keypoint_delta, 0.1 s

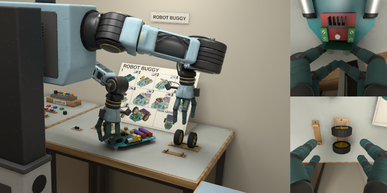R 172 404 1244, 0 100 0, 45 1 89, 80, tips 19 -48 131, 19 48 131, -19 48 131, -19 -48 131. L -133 493 1198, -18 98 -2, 58 9 -81, 29, tips 18 21 130, 19 -24 130, -19 -5 125, -19 5 125. Base. Camera 534, 1 25 97, 100 -4 0

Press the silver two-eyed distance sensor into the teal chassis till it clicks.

R500500499497499497501499505t500499500i500500500m500500500r500501500 L500499499490499511508502487t500476490i502542476m500519487r500481487 B500500500
